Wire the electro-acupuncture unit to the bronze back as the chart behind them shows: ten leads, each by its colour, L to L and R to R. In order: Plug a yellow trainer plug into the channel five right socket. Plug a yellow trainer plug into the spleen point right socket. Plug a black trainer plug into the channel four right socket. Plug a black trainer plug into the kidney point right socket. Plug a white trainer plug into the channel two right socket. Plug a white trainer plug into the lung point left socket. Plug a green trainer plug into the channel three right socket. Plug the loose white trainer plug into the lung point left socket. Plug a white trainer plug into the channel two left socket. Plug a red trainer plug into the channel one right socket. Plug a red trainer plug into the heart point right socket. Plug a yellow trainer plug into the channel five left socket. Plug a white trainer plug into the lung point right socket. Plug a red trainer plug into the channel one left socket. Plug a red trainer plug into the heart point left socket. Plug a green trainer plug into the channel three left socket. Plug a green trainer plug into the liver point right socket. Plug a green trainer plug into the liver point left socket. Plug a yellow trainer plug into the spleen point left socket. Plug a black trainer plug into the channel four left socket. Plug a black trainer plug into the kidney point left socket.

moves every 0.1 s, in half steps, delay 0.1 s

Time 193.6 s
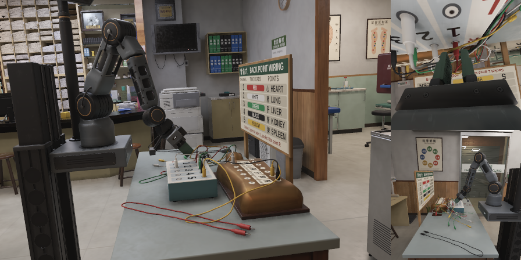C510 R492569537563576515478500597021e433454544

R475466494
R481472495
R490486497
R499496498
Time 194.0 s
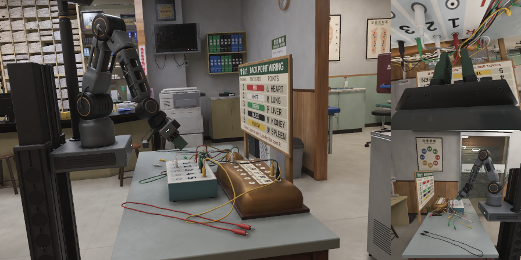C510 R487562536563576515478500597021e423449547

hold
R500500500
hold
hold
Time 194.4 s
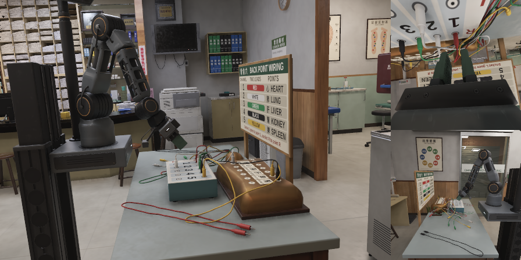C510 R487562536563576515478500597021e423448547

R504484502496498495511
R509468505494494492500
R518460519490482490500
R528462532484468490500
